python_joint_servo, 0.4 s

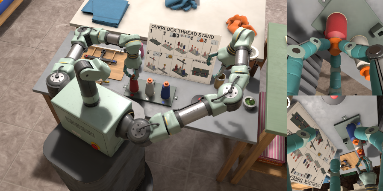R joints 111 43 -98 63 -105 122 20, 569 -313 304, -5 29 -96, -78 59 22, 67, tips 0 -41 147, 36 21 147, -36 21 147. L joints 83 28 -78 113 -133 124 42, 425 87 145, -5 -1 -100, 100 1 -5, 16, tips 0 15 145, 15 -9 147, -14 -7 147. Torso joints 286. Base. Camera -373 -507 1321, 49 32 -81, 54 -84 -1
right.servo_j([1.930, 0.757, -1.703, 1.106, -1.828, 2.129, 0.343])
right.gripper.move(0.067)
right.move_thumb(0.000, -0.041, 0.147)
right.move_index(0.036, 0.021, 0.147)
right.move_middle(-0.036, 0.021, 0.147)
left.servo_j([1.448, 0.481, -1.366, 1.969, -2.322, 2.168, 0.732])
left.gripper.move(0.016)
left.move_thumb(0.000, 0.015, 0.145)
left.move_index(0.015, -0.009, 0.147)
left.move_middle(-0.014, -0.007, 0.147)
torso.move(0.286)
base.move(0.000, 0.000, 0.000)

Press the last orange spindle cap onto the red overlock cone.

right.servo_j([1.929, 0.756, -1.704, 1.104, -1.828, 2.129, 0.342])
left.servo_j([1.489, 0.492, -1.356, 1.960, -2.294, 2.189, 0.707])
left.gripper.move(0.058)
left.move_thumb(0.000, 0.036, 0.146)
left.move_index(0.032, -0.018, 0.146)
left.move_middle(-0.031, -0.018, 0.146)
